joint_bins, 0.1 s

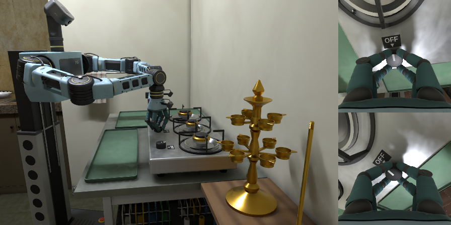R joints 74 22 -71 68 -109 97 -12, 571 -128 964, 0 0 -100, -57 -82 0, 7, tips 20 -12 129, 19 11 129, -19 13 129, -19 -16 130. L joints 86 19 -90 77 -94 87 -27, 524 54 967, 0 0 -100, 8 -100 0, 8, tips 20 11 130, 19 -14 130, -19 -13 130, -19 13 129. Torso joints 735. Base. Camera 789 -1161 1302, -15 96 -25, 99 15 -2

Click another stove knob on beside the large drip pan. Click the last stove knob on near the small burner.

127 128 127 128 127 127 127 1 128 128 128 128 128 128 128 128 128 128 128 128 127 128 128 128 128 127 128 0 128 128 128 128 128 128 128 128 128 129 128 128 128 128 128 128
